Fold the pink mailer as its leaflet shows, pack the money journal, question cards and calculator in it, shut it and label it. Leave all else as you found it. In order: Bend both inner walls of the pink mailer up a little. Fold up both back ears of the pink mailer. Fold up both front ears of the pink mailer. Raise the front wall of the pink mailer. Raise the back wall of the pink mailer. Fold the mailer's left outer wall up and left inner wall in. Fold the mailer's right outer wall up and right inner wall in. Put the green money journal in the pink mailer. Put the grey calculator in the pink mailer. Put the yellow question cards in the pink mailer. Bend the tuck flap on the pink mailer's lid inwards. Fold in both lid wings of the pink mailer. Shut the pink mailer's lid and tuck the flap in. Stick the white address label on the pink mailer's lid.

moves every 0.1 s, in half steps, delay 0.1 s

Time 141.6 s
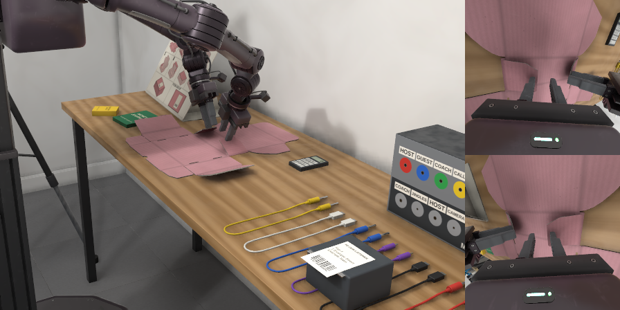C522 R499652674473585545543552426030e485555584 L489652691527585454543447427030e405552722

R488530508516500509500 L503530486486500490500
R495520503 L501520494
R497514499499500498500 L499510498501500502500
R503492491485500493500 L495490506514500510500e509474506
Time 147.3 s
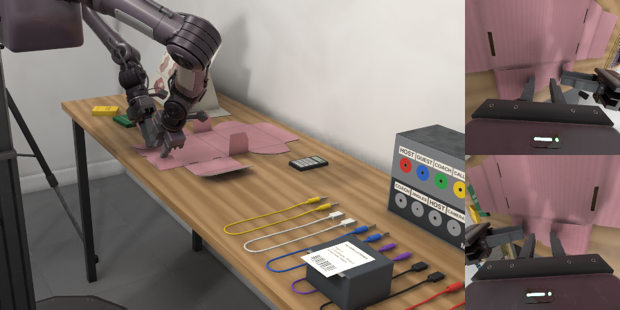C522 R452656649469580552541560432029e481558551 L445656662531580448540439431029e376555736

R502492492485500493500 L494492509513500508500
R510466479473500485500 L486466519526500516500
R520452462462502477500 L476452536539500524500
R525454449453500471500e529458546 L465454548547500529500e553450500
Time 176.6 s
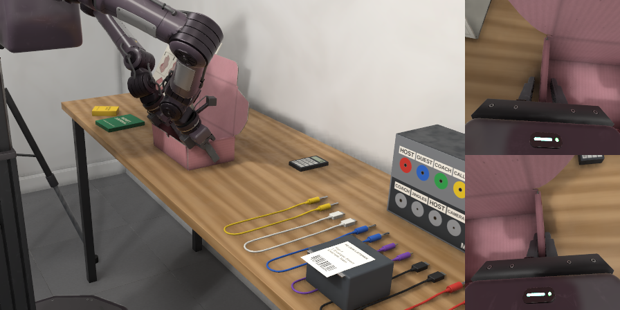C522 R492658640548583528550500414010e483557556 L464658688549583529551500414034e395557726

hold
hold
hold
R501506502502500496506 L501512502504500495506
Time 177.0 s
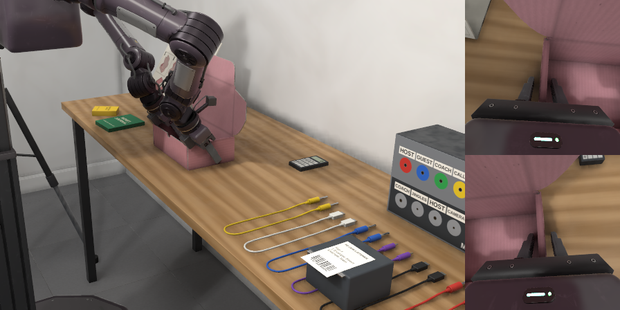C522 R492658640548583529551500414034e483557556 L464658688549582529551500414034e395557727

R501490502e505492504 L500496500
R501470502 L498476501e501490504
R497448502 L496454498e495484511
R491436494 L491438494502500496500e486484515
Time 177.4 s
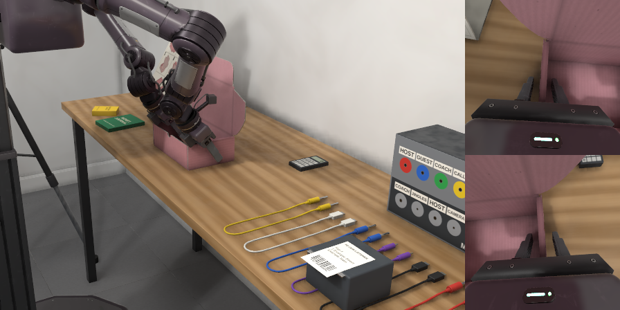C522 R493655640549582529551500414040e484555555 L464656688549582529551500414040e395556727

R494418485500500500500 L477420494497502507500e470488520
R506406474498502504534 L461410503493504515540e461486525
R539430454494506512500 L434432528488506525540e448472534
R569466435489510522500 L413466553483508536540
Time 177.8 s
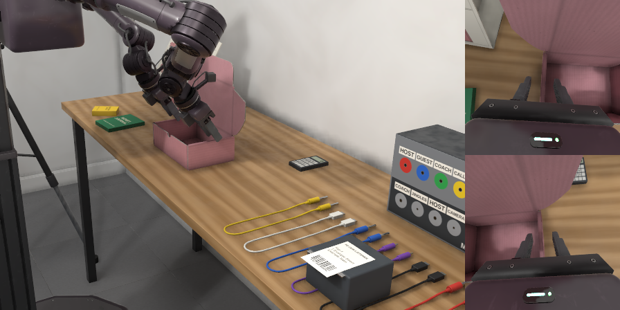C522 R492638637548583529551501414040e484550547 L460639688546585526549500413054e389553732

R584490425488514528500 L401490564481508540540
R586500421488514528500 L397502566481510540527
R585502422488512528500 L395504566481510540500
R585502422488512528500 L398502563480508538500
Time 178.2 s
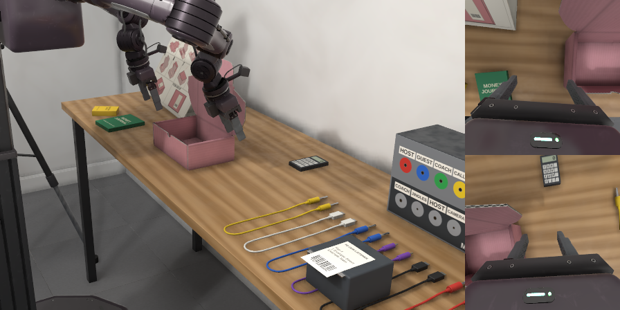C522 R509634622534592518543502410067e481543538 L440635700522597512543502410110e372545740

R584502425488514528500e513486518 L417502552485506527500
R584502425486514529500e519488535 L443502537493504515500
R584500425487512526500e524494549 L470502520497502507500
R580502425488512525500e525496561
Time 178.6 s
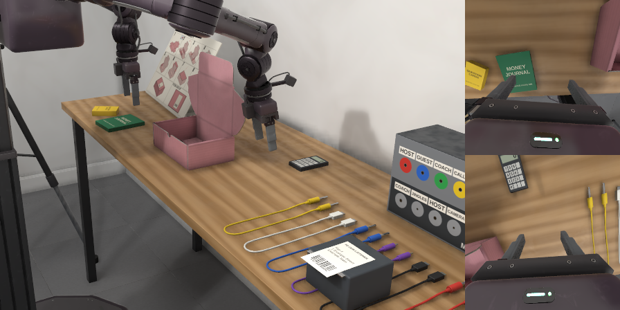C522 R526634607517598508534502406074e483540540 L423635711504600502538500408110e359540742

R567500439493508517500e524490559 L497500499
R548498457496504508500e515490543
R525496476
hold
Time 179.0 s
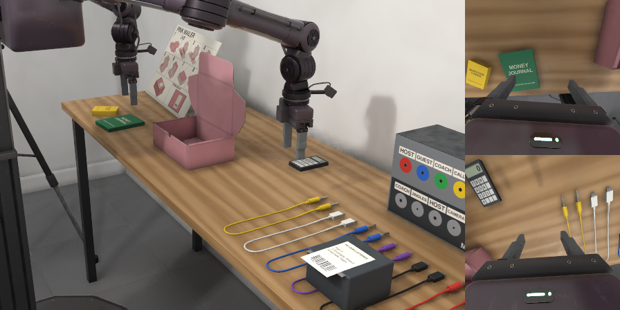C522 R543634592500600501527501404074e487538550 L421636713502600501537500407110e358540742

hold
hold
R499500498
hold
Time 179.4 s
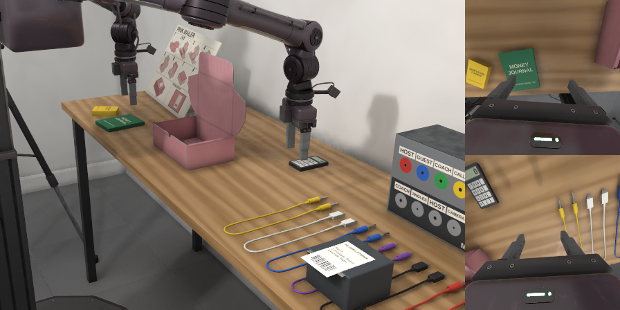C522 R544634591500600501527500404074e488537550 L421636713502600501538500407110e358540742

L497500499
L496500501
hold
hold
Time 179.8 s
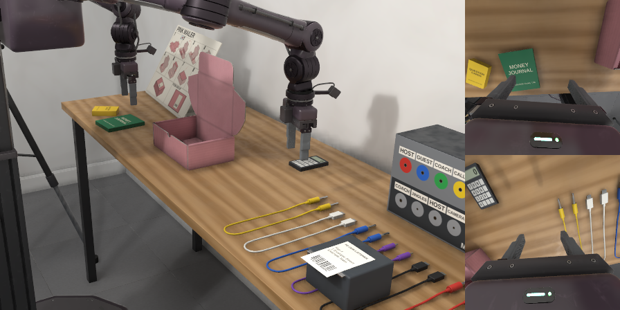C522 R544634591500600500527500404074e488537550 L421636713502600501537500407110e358540742

hold
B502499505
B508497519
B516495537
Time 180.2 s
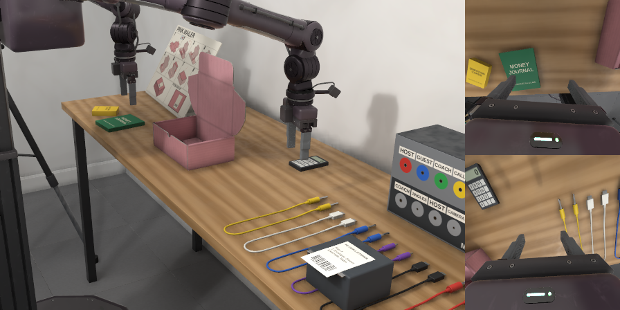C522 R544634591501600500528500404074e488537551 L421636713502600501538500407110e357540742

B523493551
B526492558
L499500503 B526492556
B521493547
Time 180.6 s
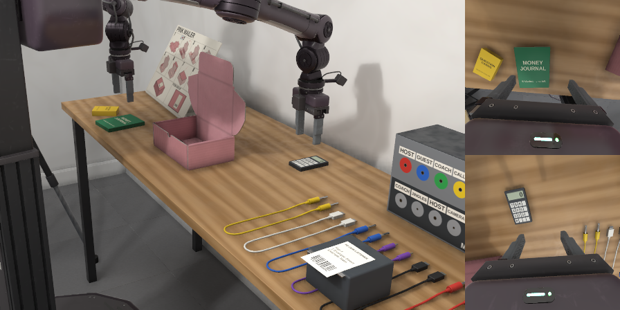C522 R556635623500600501543500410074e505538570 L414636723501600501553500415110e349540741

B513495530
B505498512
hold
hold
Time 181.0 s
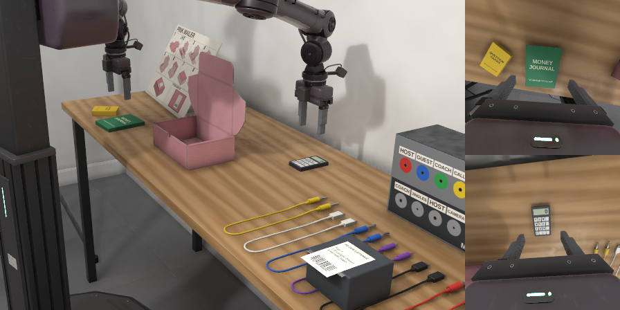C522 R560634638500600500550500413074e515537584 L411636727502600501559500419110e342540740

hold
hold
hold
hold
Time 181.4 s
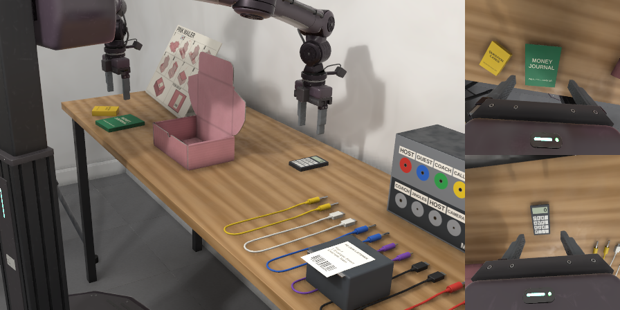C522 R559634637500600501549500413074e514538584 L410636726501600501559500419110e342540740

hold
R496504498 L496504498
R498542497 L499538498498500501500
R498580497 L500572500
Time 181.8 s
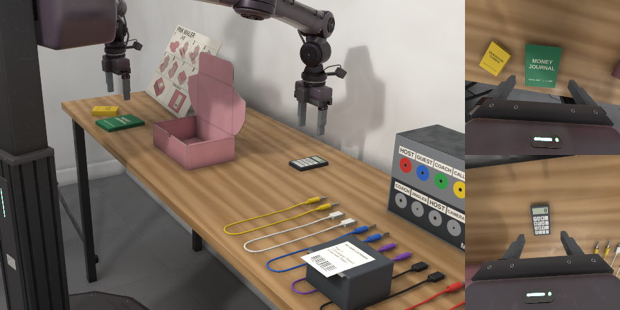C522 R559636637500600501549500413074e514538584 L410637727501600501559500419110e342540740

R497586499 L500578500498500501500
R497570499 L500564500
R498538497 L499534498500500500500
hold
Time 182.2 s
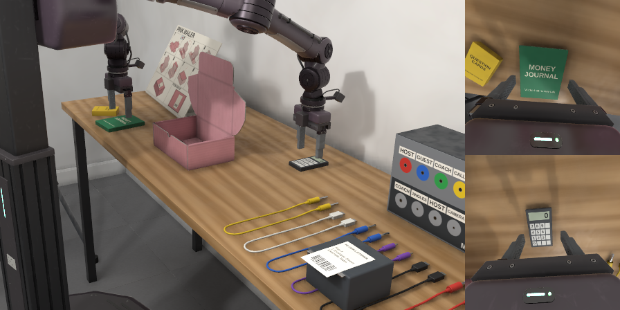C522 R559653637500600500549500413074e513546591 L411653727500600500559500419110e346546739

L495498496
hold
hold
hold
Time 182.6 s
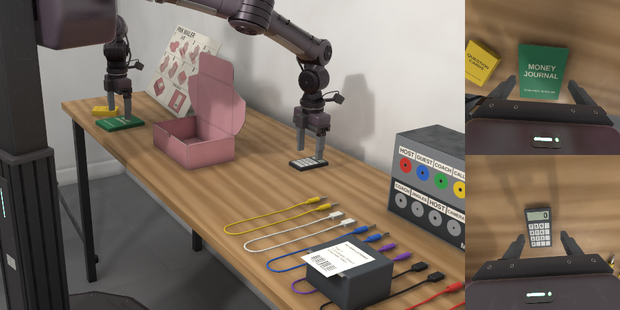C522 R559653637500600501549500413074e512547591 L410653726500600500559500419110e346547739

R497508507498502501497 L496510501
R498518511 L490520500
R497526507 L492528498
R498528501 L496532501
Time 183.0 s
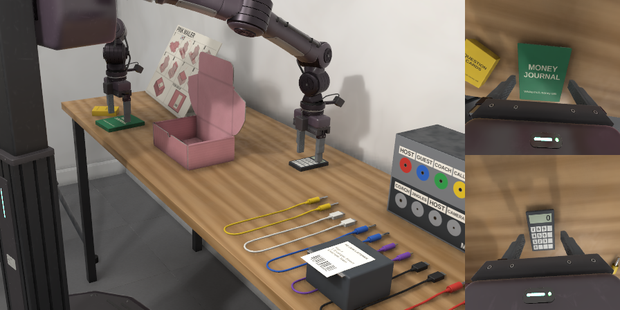C522 R560655638500600500549500413074e512549595 L410655726500600500559500419110e346548739

R497524499 L499528498
R497518499 L499518498
R498508497 L499508498
R496500498
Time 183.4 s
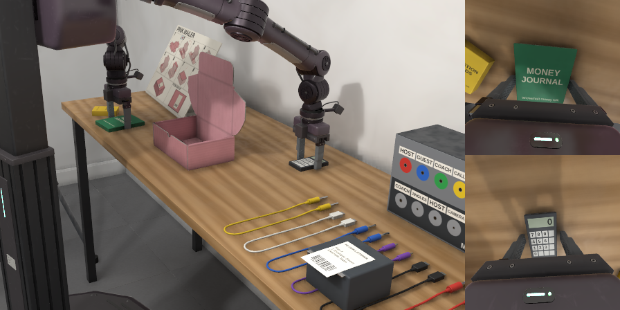C522 R560661639500600500549500413071e510552599 L409661726500600500559500419110e348550738

hold
R496498498500500500492 L499498498500502500492
hold
L497500499500500500500
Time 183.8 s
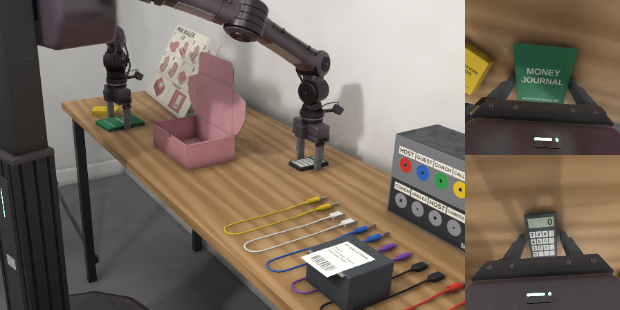C522 R560662639500600500549500413071e510552599 L409661726500600500558500419110e348551738

L497500499
L499498498500500500492
R496496498500502500492
hold
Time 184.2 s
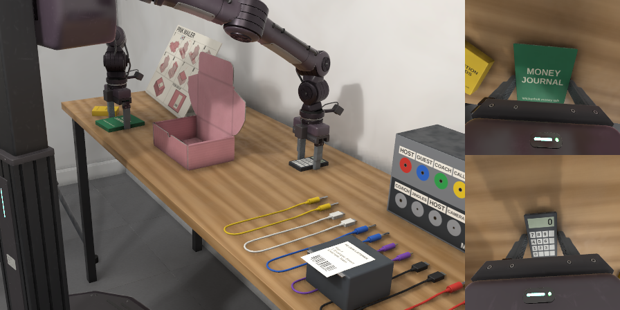C522 R560662639500600500549500413058e510553599 L409661727500600500558500419105e348551738

R499498498500500500492
hold
hold
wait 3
R495496496
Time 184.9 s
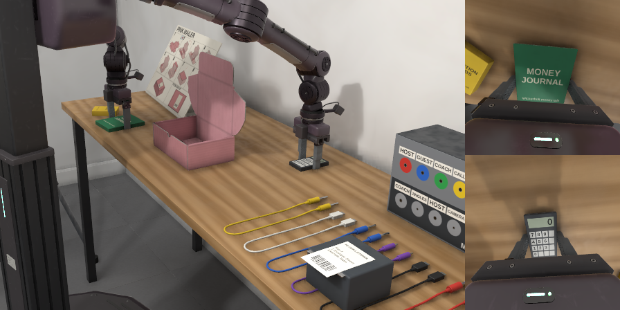C522 R560662639500600500548500412057e510553600 L410661726500600500558500419105e348551738

R492496496 L497498499
hold
hold
hold
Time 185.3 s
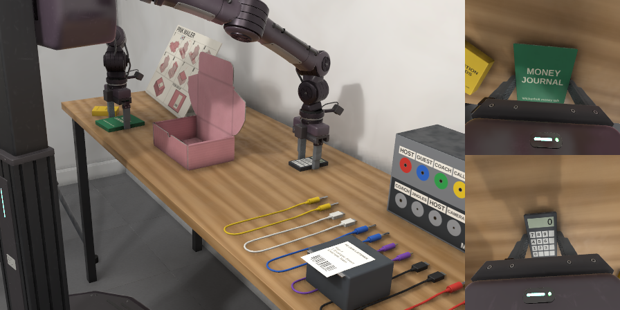C522 R559661639499600500548500412057e510552599 L409661727500600500558500419105e348551738

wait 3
R496472498 L499486498e503490505
R495444496 L499472498e499484506
R489414495500492500500 L496456498e493480505
R474400491500486500500 L498446497500504500500
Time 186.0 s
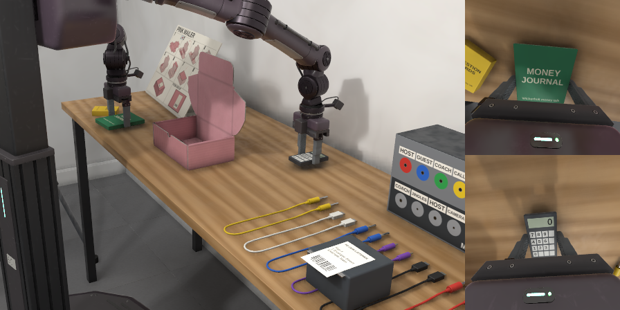C522 R559656639500600500548500412057e512549594 L409659727500600500558500419105e347549739

R443420484500482500500e510452430 L501444497500524500500
R413456480500482500500e502472433 L501446494500546500500
R413482480500486500500e497486446 L508448490500558500500
R431496485501492502500 L516452484500564500500
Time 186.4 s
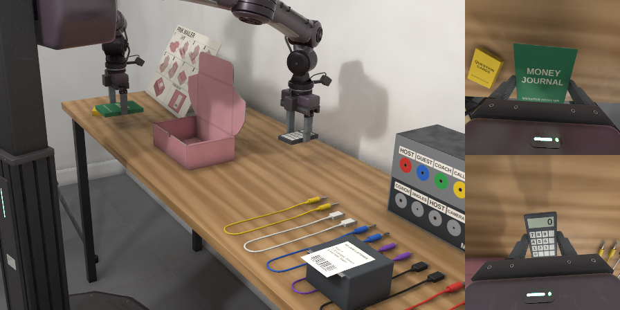C522 R548640636501600500559499419057e514539578 L410647726500600500543500410105e345543740

R461500493499496503500 L526462475500566500500
R486500497 L532470468500566500500
L535480463500566500500
L536486461500566500500e553498507
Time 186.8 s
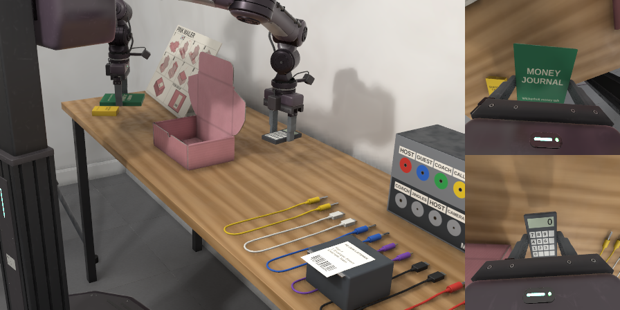C522 R539639634500600499562500421057e513538573 L415639721500600500494500400105e349541741

L535490459500566500500e559496505
L535490459500566500500
L535490459500566500500
L536490461500562500500
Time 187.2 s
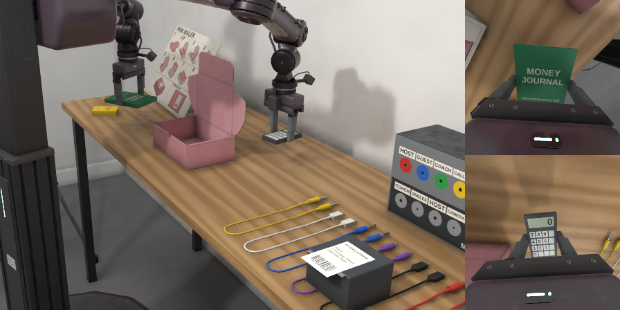C522 R539639634499600499562500421057e513538573 L422637713500600500452500413105e361541742

L529492468500542500500
L520494476499520498500
L511496488
hold
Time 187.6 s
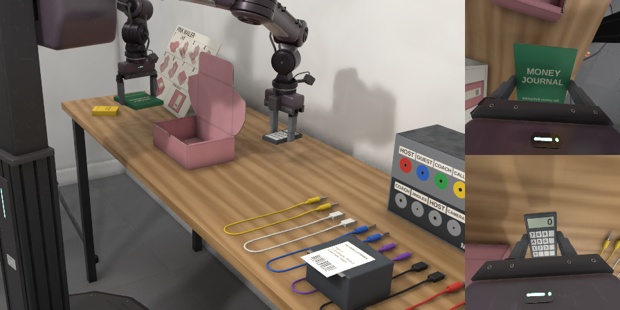C522 R539639634499600499562500421057e513538573 L429635706500600500422500437105e371541741

hold
hold
hold
hold
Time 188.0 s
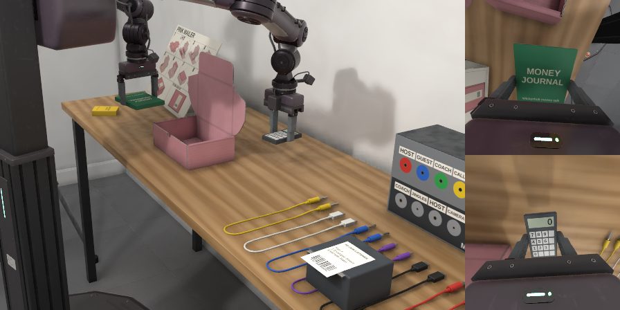C522 R539639634499600499562500421057e513538573 L430635705500600500422500438105e371541741

hold
R498498501
hold
R497498499
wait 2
B498501496
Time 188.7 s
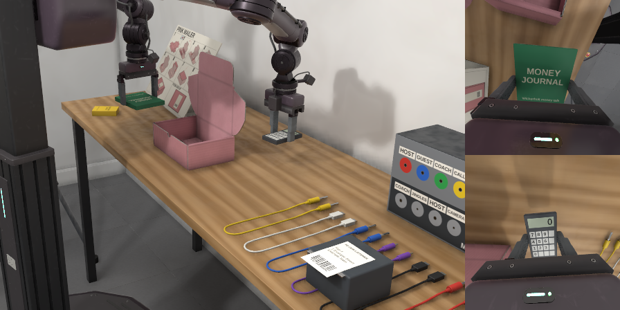C522 R539640634499600499562500421057e513538573 L430635705500600500422500438105e371541741

B491505482
B483510466
L492496496 B479512457
L489494495502500499500 B480511461
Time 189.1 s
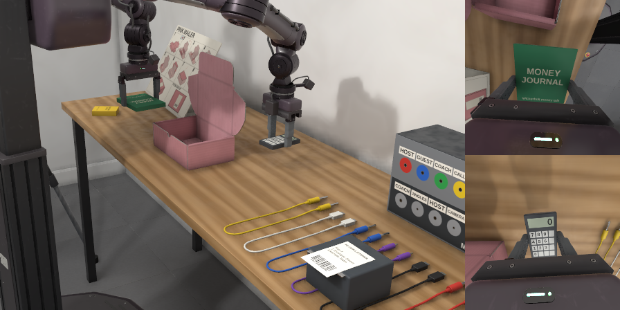C522 R535640622499600499556500417057e506538565 L432635701500600499417500444105e373541741

B487507475
hold
hold
hold
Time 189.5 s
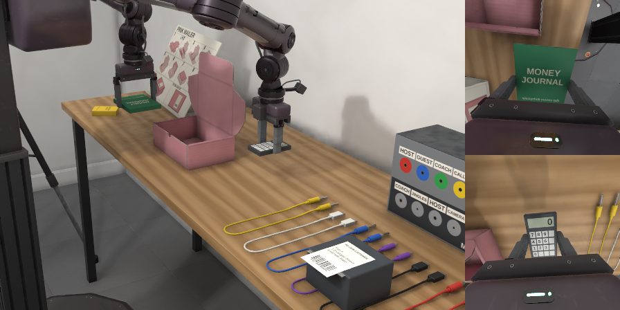C522 R529639611500600500551500414057e495538554 L430635696500600500414501449105e377541740

hold
hold
hold
L494498499
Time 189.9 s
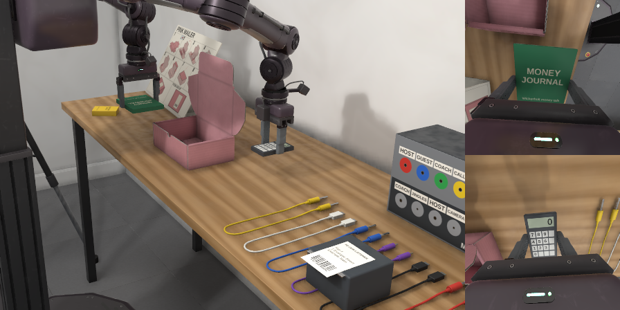C522 R530640612499600499551500414057e496538555 L431635696500600500414500449105e377541740

hold
hold
hold
R475494495 L515498483e527496493
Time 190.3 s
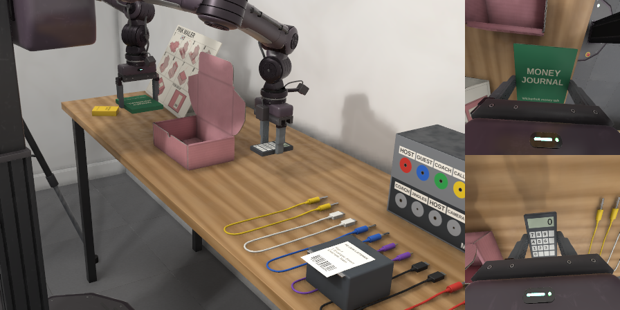C522 R530640612499600499551500414057e496538555 L431635696500600500414500449105e377541740

R450488491 L534498464e561488482
R425484486 L557498449e586488470
R408484483 L575500436e602490454
R398484483 L583500430e602492444
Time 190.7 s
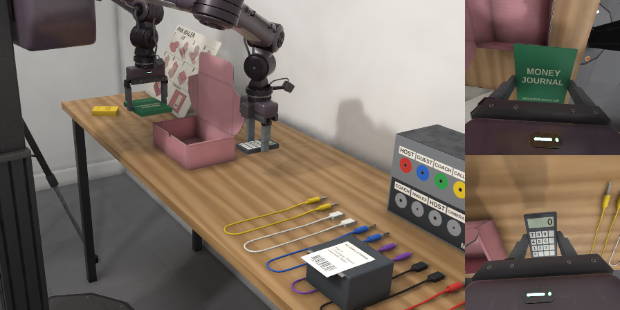C522 R518637610500600499551500414057e494537549 L441635688500600500414500449105e388540736

R399482484500500500500 L582500429e592500436
R416484488 L582500429
R440488490500500500500 L579500431
R468494496 L568500441
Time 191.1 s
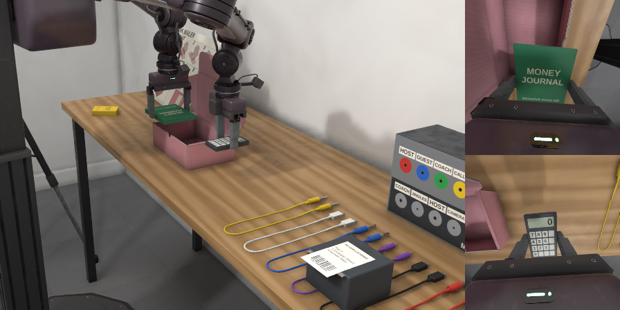C522 R500634607500600500551500414057e490535541 L457636674500600500414500449105e409540722

L556500451
L541500464
L529498475
L514498488
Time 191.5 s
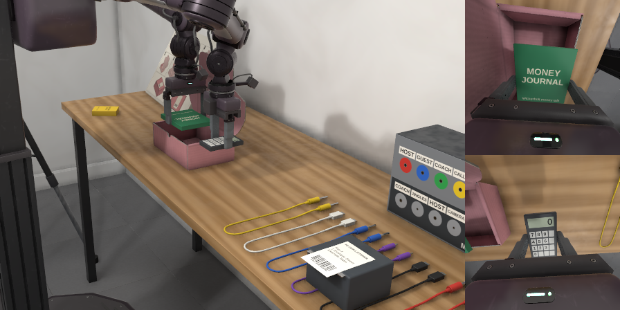C522 R497634607500600500551500414057e489535540 L471637662500600500414500449105e419542709

hold
hold
hold
R497498499
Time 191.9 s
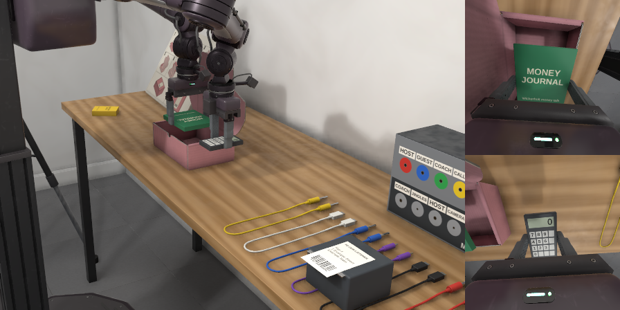C522 R496634607500600500551500414057e489535540 L473637661500600500414500449105e421542707

hold
L502502503
L510510510500502500500
L511528512
L506546508
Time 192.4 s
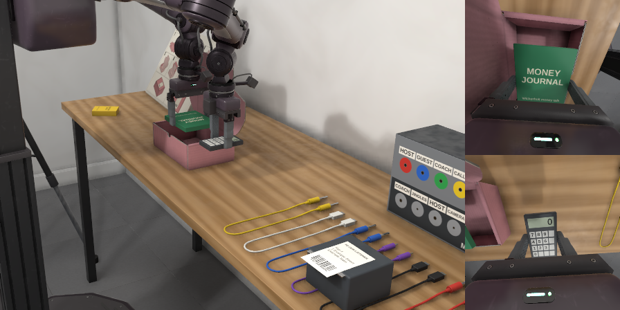C522 R496634607500600500551500414057e489535540 L474638662500600500414500449105e421542706

L499560503
L498562501
L497558499
L497548499
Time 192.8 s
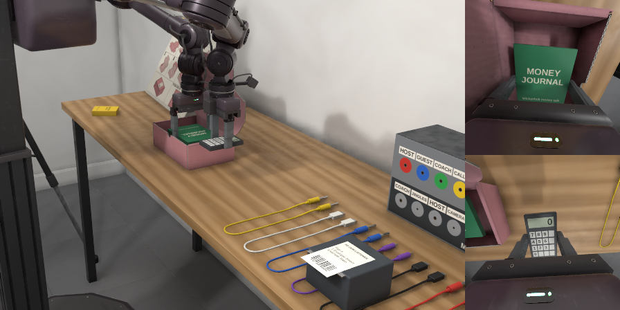C522 R496634607500600500551500414057e489535540 L475650663500600500414500449105e421549702

L496538501e505514479
L497526499e505510482
L498516501502500499510
hold
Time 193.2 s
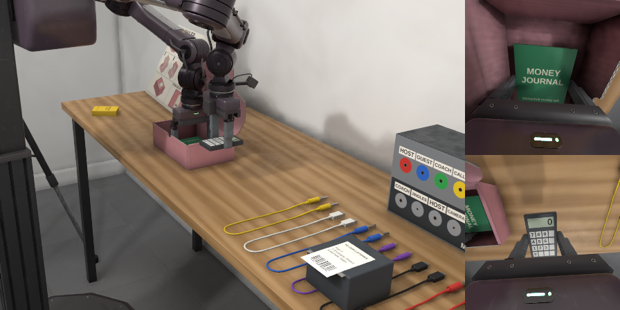C522 R496634607500600500551500414057e489535540 L475660663500600500414500449105e422553698

L496498501500500500500
hold
hold
hold
L498478501
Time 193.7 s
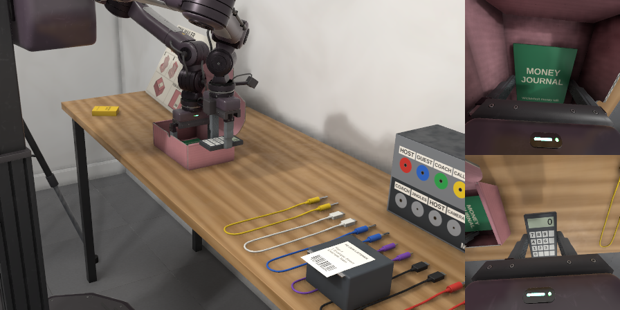C522 R496634607500600500551500414057e489535540 L475661663500600500414500450110e422553698

L498456501500500500492
L497432499
R496498505 L494416499
R487498526 L488418496500500500492
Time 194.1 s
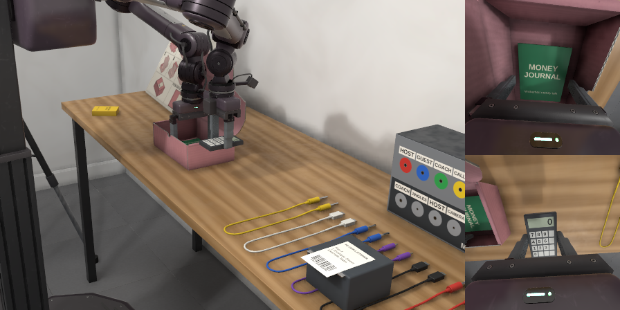C522 R496634607500600500551500414057e489535540 L475652663500600500414500449106e422549701

R473500553 L478434500500500500492
R461502585 L456452528500500500492e475468551
R451504609 L433464561500500500494
R445504621e533528621 L418482586498494501500
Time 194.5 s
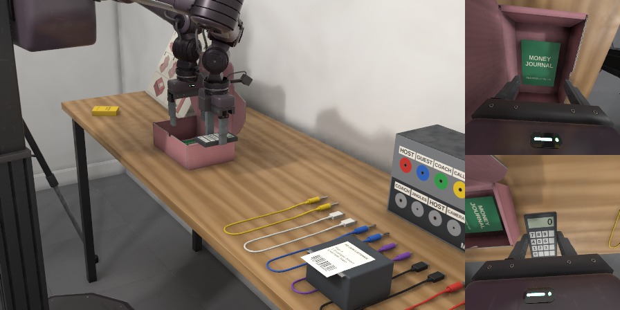C522 R492635617500600500551500414057e494539550 L471637664500600501414501450090e419541710

R445504618e521524622 L415496595498488501492
R453502601502500499500e508520606 L416502597500478500500
R459502582e502508591 L418504593500470500500
R470502559e501494575 L417504591501466502500
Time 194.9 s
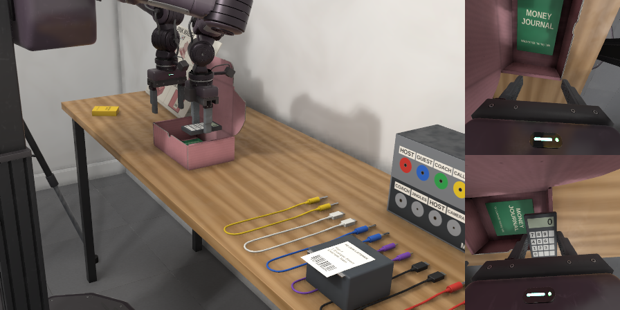C522 R482636643500600500551499414057e499544575 L453635685501600500419500441080e401538729

R481500542e499494554 L417504594501466502500
R489498522 L418504596500466500500
L419502595500466500500
L419502595500466500500
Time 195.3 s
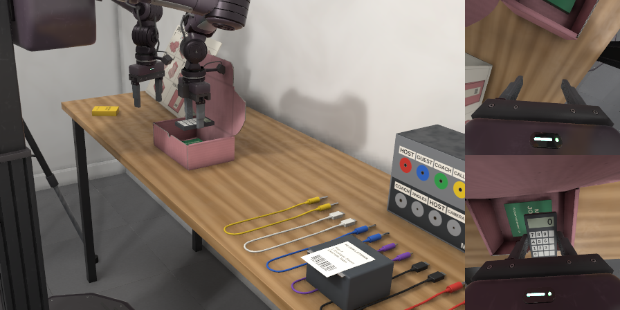C522 R477636653500600500551500414057e499544587 L436636706500600500437500423080e378537741

L419502595500466500500e400486511
L419504595500466500500e407482503
L419504595501466502500
L419502595501466502500
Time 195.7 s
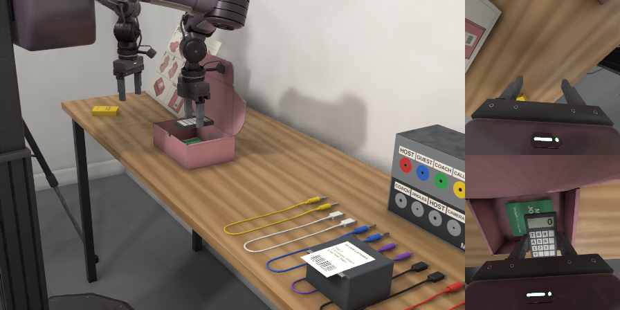C522 R477636653500600500551500414057e499544587 L418637727500600500459500409080e354534744

L419502595500466500500
L418504593500466500500
L423510589500466500500
L445532565502474499500
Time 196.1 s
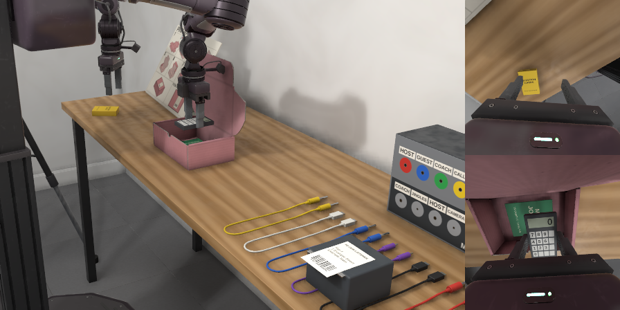C522 R477636653500600500551500414057e499544587 L401638749500600500484500401080e336532741

L469554533503482501500
L488554511501490502500e527512508
L500542500
L502522499
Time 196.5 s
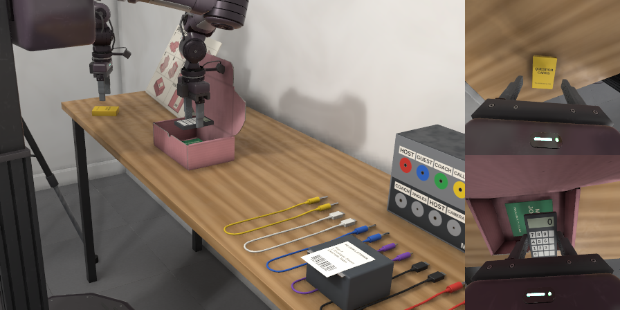C522 R477636653500600500551500414057e499544587 L392648759500600500499500400080e335534740

hold
hold
hold
hold
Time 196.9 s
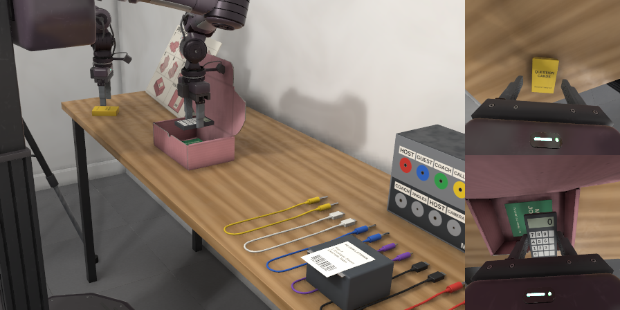C522 R477636653500600500551500414057e499544587 L392651759500600500499500400080e337535741

hold
R502500496 L502496496
R504500495 L504496495
hold
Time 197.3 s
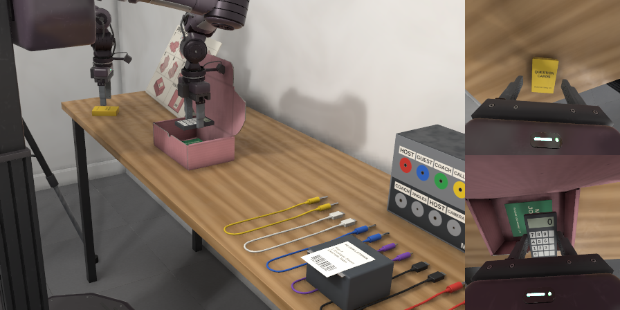C522 R477636653500600500551500414057e499544587 L393651759500600500499500400080e337535741

hold
hold
R513520501 L495512493500500500495
R524546503 L496526491500498500500
R518570502 L497534492
